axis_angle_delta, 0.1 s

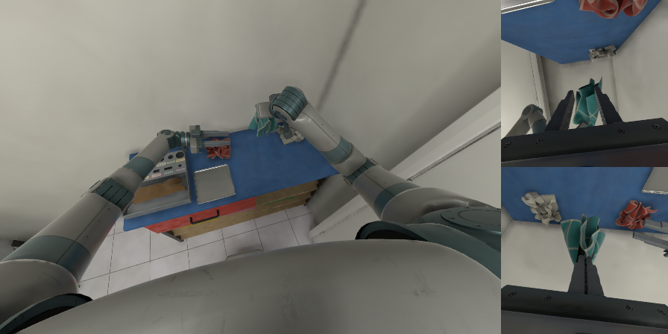R 665 -195 1113, 70 1 -71, 0 100 1, 2. L 691 -22 968, 1 -98 -21, 100 1 0, 45. Base. Head -12 58. Camera 124 -15 1610, 51 -11 -85, -21 -98 0

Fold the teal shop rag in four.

right position: 0.0 0.0 1.5; gripper: 0.5
left position: 2.0 -2.4 0.5; rotation: -1.00 -0.01 0.00 2.0
base: 0.0 0.0 0.0
